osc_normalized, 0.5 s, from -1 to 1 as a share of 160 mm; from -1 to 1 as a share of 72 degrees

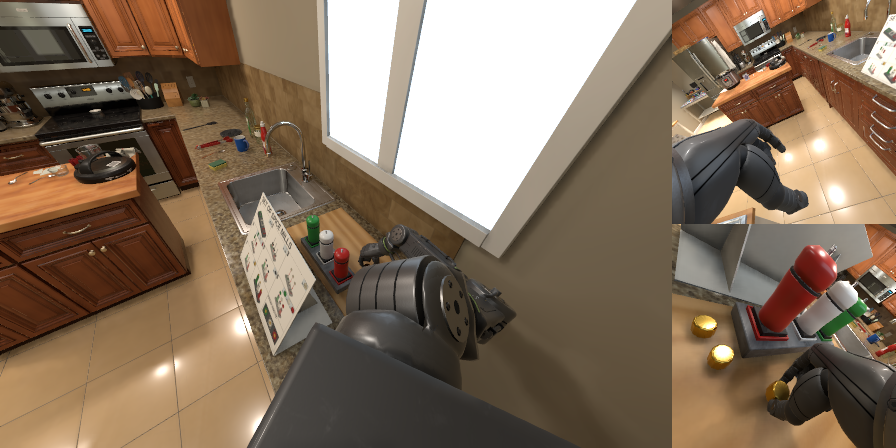R 199 -592 952, 0 0 -100, 100 8 0, 11, tips 13 23 104, 13 55 105, 5 37 54, -8 34 49, -18 34 44. L 426 346 1253, -9 -24 -97, -94 34 0, 37, tips 12 -5 104, 13 -73 106, 5 -37 62, -9 -34 55, -18 -33 50. Base. Head -65 42. Camera 87 -76 1621, 32 -68 -66, -91 -42 0

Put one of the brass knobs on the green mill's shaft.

[0.292, -0.051, 0.560, -0.003, -0.001, 0.066, 1.00, 0.000, 0.000, 0.000, 0.000, 0.000, 0.000, 0.000, 0.000, 0.000, 0.000, 0.000, 0.000, -0.002, 0.006, -0.005, -0.002, 0.000, 0.001, 0.000, 0.000, 0.000, 0.09, 0.000, 0.000, 0.000, 0.000, 0.000, 0.000, 0.000, 0.000, 0.000, 0.000, 0.000, 0.000, 0.000, 0.000, 0.000, 0.000, 0.000, 0.000, 0.000, 0.000]
